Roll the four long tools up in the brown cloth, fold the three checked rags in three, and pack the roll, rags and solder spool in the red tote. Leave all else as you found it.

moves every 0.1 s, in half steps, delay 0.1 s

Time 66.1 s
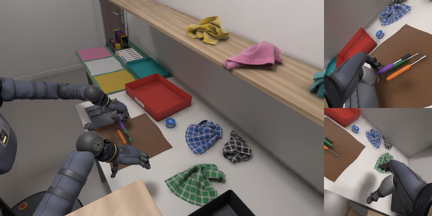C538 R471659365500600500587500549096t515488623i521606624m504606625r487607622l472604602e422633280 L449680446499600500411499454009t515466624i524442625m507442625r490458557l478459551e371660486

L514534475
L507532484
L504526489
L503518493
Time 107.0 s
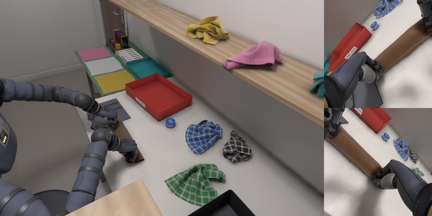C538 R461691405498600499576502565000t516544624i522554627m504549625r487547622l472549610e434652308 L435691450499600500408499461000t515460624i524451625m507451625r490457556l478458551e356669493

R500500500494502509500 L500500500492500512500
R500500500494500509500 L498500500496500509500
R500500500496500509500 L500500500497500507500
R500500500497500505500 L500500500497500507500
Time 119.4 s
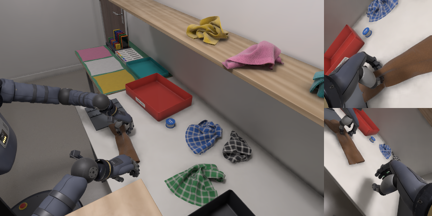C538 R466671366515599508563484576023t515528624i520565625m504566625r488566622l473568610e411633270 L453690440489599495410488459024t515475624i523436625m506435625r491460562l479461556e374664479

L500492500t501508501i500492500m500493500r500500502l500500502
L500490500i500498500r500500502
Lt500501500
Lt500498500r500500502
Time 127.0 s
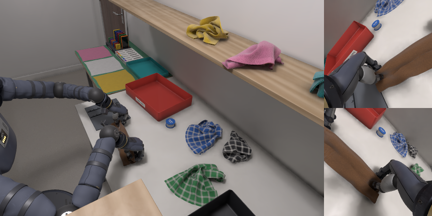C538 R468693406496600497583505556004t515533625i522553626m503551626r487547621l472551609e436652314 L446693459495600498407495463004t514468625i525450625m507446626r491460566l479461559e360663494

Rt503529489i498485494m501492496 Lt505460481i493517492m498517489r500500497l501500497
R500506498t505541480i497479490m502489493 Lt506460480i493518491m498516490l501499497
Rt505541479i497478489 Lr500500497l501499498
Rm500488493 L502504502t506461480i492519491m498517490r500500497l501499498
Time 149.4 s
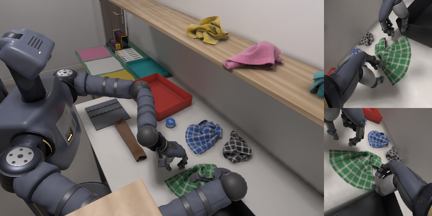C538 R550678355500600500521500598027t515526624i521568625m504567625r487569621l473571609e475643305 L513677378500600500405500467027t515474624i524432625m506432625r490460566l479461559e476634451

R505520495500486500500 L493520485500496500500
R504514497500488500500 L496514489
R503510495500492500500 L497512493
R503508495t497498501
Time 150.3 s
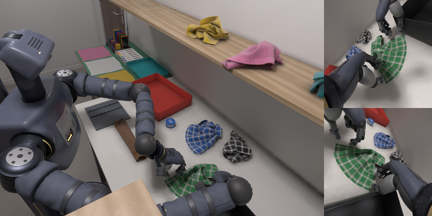C538 R551682355500600499510500600026t516527625i521568625m504567625r487569621l473571609e478643310 L512682375500600500406500465027t515474624i524432625m506432625r490460566l479461559e476635446

R496488503t495496499 L502512498
R496476509 L500516498
R494468511 L498520498
R492462514502504500500t501500500 L498522500
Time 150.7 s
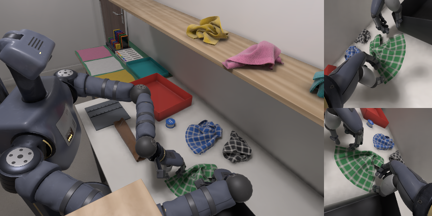C538 R551678356500600500510500599029t512524624i521568625m504567625r487569621l473571609e477642310 L512685375500600500406500465027t515474624i524432625m506432625r490460566l479461559e475636446

R494462511502508500500t503502500 L500524500
R497466507500508502500 L500522498
R498472502500508502500 L500518498
R498478502500506500500 L500512500
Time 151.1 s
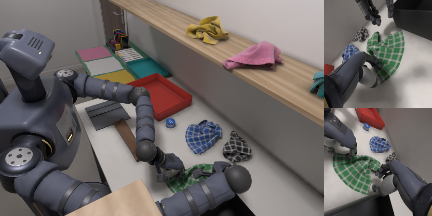C538 R550671358499600500515500599028t514525624i521568625m504567625r487569621l473571609e477640308 L512690374500600500406500465027t515474624i524432625m506432625r490460566l479461559e475639446

R500484500500504500500 L500508500
R500492500 L500504500
R500498500500502500500
hold
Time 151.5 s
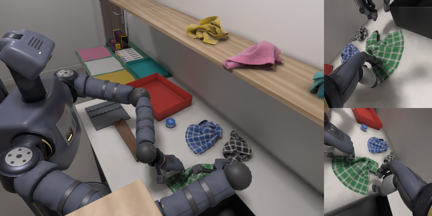C538 R550668358499600501518500598028t514525624i521568625m504567625r487569621l473571609e477639308 L512692374500600500406500465027t515474624i524432625m506432625r490460566l479461559e475640446

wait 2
L500502500
L500506500
L500506500
L500506500
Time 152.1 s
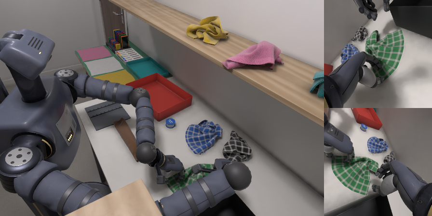C538 R550668358500600501518500598028t514525624i521568625m504567625r487569621l473571609e477639307 L512692374500600500406500465027t515474624i524432625m506432625r490460566l479461559e475641446

L498506500
L498506500
hold
hold
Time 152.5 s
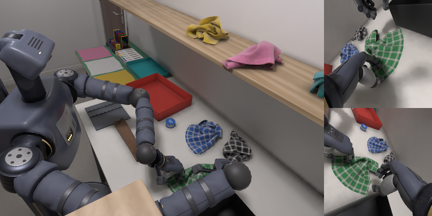C538 R549668358500600501518500598028t514525624i521568625m504567625r487569621l473571609e477639307 L512693374500600500406500465027t515474624i524432625m506432625r490460566l479461559e475641446

hold
Lt500501501i500500501
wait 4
Li500499500
Lt499501500
hold
hold
Lt500495500i500506500m500504500
hold
Lt500495500i500506500m500504500
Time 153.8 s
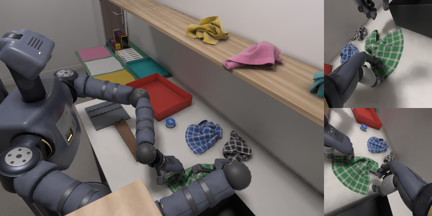C538 R549668358500600501518500598028t514525624i521568625m504567625r487569621l473571609e477639307 L512693374500600500406500465023t515472625i524435626m506434625r490460566l479461559e475641446

Lt500495500i500506500m500504501
Lt500495500i500506500m500504500
Lt500495500i500506500m500505500
L500504500t500495500i500506500m500506500
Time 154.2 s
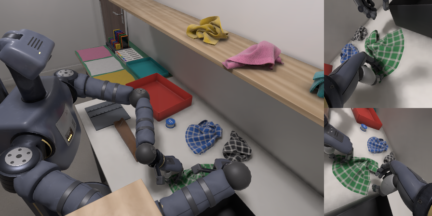C538 R549668358500600501518500598028t514525624i521568625m504567625r487569621l473571609e477639307 L512693374500600500406500465011t515466625i524442626m506439625r490460566l479461559e475641446

Lt500495500i500506500m500505500
L500506500t500495500i500506500m500505500
Lt500495500i500507499m500506500
Lt500494500
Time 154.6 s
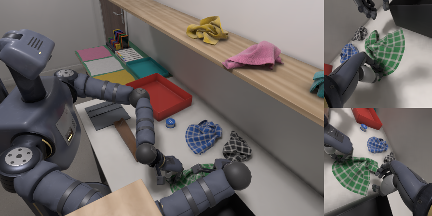C538 R549668358500600501518500598028t514525624i521568625m504567625r487569621l473571609e477639307 L512693374500600500406500465000t515461625i524449626m506445626r490460566l479461559e475641446

Lt500493500m500506500
Lt500498499m500506499
L498506502t502484494i497507497m499508496r500500499l500500499
Lt503469487i494514494m498515492r500500497l500500497
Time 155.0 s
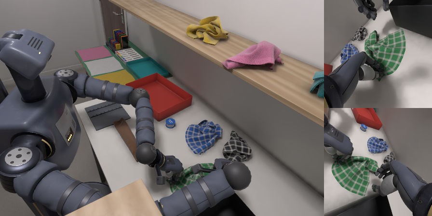C538 R549668358500600501518500598028t514525624i521568625m504567625r487569621l473571609e477639307 L512693374500600500406500465000t514461626i525451625m507449627r490460566l479461559e475641446

L500504500t505458480i493518491m497519488l501500497
L500504500i494519491r500500497
Lt507459480i496521490r500500497l501499497
L500506502i494519491
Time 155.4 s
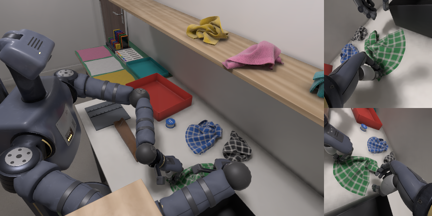C538 R549668358500600501518500598028t514525624i521568625m504567625r487569621l473571609e477639307 L512693374500600500406500465000t513459626i524452625m507449626r490460563l479461556e475641446

Lr500500497
Li493516492r500500497l500500498
L500508500m497520488l500500498
Lr500499497l500500498
Ll500499498
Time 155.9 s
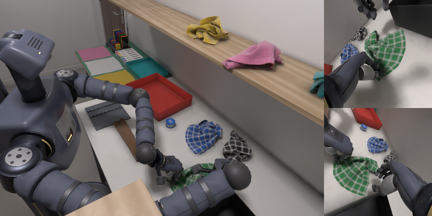C538 R549668358500600501518500598028t514525624i521568625m504567625r487569621l473571609e477639307 L512693374500600500406500465000t513459626i524454624m507449626r490460558l479460553e475641446

hold
Lr499499499
Ll500499499
L498506502r499498499
Ll500499500
Lt507459480
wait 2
R498500502500502500500 L497502507500498500500
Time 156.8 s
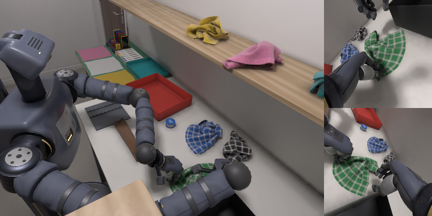C538 R549668358500600501518500598028t514525624i521568625m504567625r487569621l473571609e477639307 L512693374500600500406500465000t513459626i524454624m506449626r490457556l478458551e475641446

R495498505500504500500e496498491 L492496514500496500500
R493498505500506500500e493500487 L488492523500496500500
R489496508500510498500e490504481 L483490528500496500500
R487500508498512498500e490506481 L478492535500494500500
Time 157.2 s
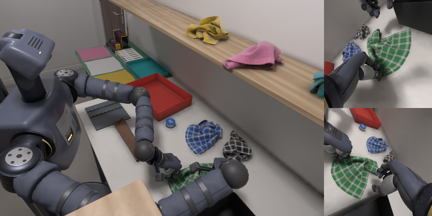C538 R548668359500600500522500598028t514525624i521568625m504567625r487569621l473571609e477639306 L510692378500600500407500463000t513459626i524454624m506449627r490457556l478458551e475641448

R485500509498512500500e488506482 L477496539500494500500
R484500511500514500500 L475500541502496502500
R484502511500514500500 L475500541502496502500
R484504511500512500500 L477498541500494500500e499490539
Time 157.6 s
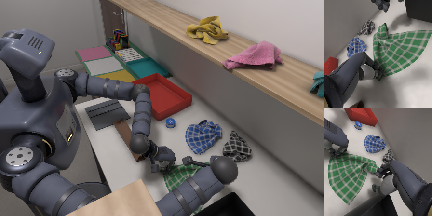C538 R545668361500600499532500595028t514525624i521568625m504567625r487569621l473571609e474640302 L505691387500600501409500460000t513459626i524454624m506449627r490457556l478458551e475641456

R484504511500512500500 L477500541500494500500e501474538
R482506512500514500500 L478500543e499478537
R480508512500514500500 L477500541500496500500e497480539
R481510510500512500500 L477500541500494500500e498474533
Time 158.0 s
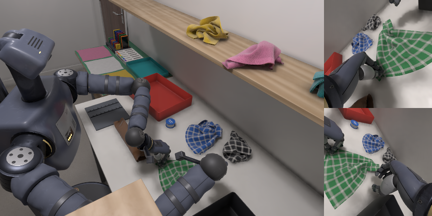C538 R541669363500600499541501591028t514525624i521568625m504567625r487569621l473571609e472642298 L500691396500600500410500457000t513459626i524454624m506449627r490457556l478458551e474638464

R482512512502512500500 L477500541e496478533
R482514512500512500500 L479500541500496502500e494478536
R482514512500512500500 L480500536500496502500e495474529
R483510509500510500500 L484498532e496474521
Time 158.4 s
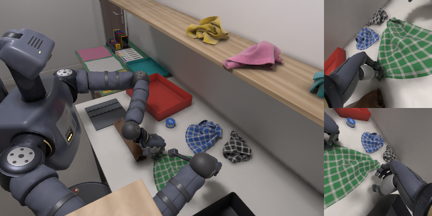C538 R537671366500600499550500587028t514525624i521568625m504567625r487569621l473571609e469644295 L495691405500600500411500453000t513459626i524454624m506449627r490457556l478458551e473633472

R485510507500508500500 L486500525500498500500e497474515
R491508506 L491500518500498500500e498476509
R494506503500504500500 L494498513e498486509
R496502503 L495498507e499492504
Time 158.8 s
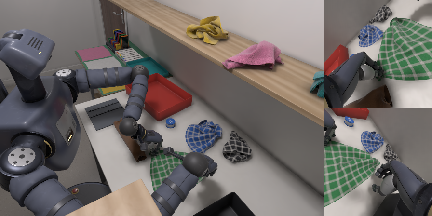C538 R535673367501600500554500584028t514525624i521568625m504567625r487569621l473571609e468645293 L492691410500600500412500452000t513459626i524454624m506449627r490457556l478458551e473627476

hold
hold
R500498500 L502500500
hold
